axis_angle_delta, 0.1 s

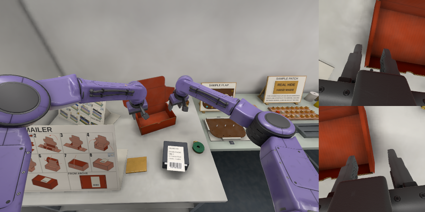R 676 -115 124, 30 11 -95, 35 -94 0, 55. L 606 101 130, 25 10 -96, 35 -94 0, 35. Base. Head -2 42. Camera 134 -2 629, 74 -3 -67, -4 -100 0

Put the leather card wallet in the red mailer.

right position: -3.1 -1.9 1.3; rotation: -0.31 0.95 0.00 5.9
left position: 0.0 0.0 0.0
base: 0.0 0.0 0.0
